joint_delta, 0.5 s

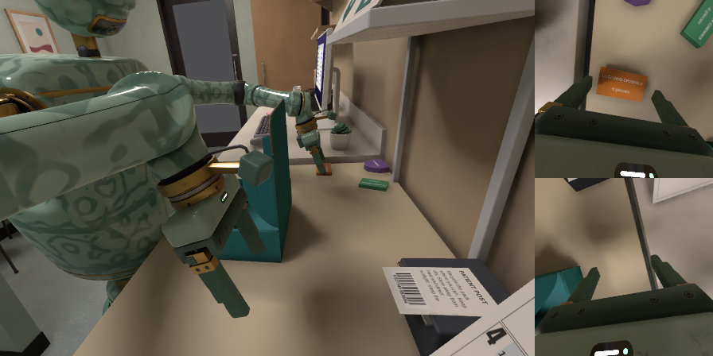R joints 104 72 -92 137 -136 101 -141, 417 -283 121, 34 -2 -94, -7 -100 0, 90. L joints 85 58 -85 103 92 -84 69, 553 300 31, 34 -2 -94, -6 -100 0, 105. Torso joints 300. Base. Camera 491 -526 364, -14 90 -42, 99 11 -9

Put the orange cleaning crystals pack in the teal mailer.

L481488499478477525486500 B500500500
